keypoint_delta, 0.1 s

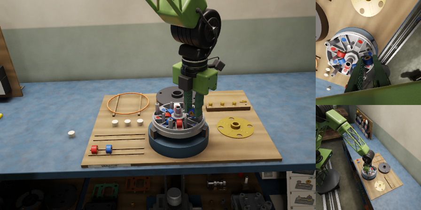R 81 413 635, 0 100 0, 71 0 -71, 23. Base. Camera 538, -2 51 86, 100 4 0

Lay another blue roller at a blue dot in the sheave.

R500515500518500484485500518 B500500500
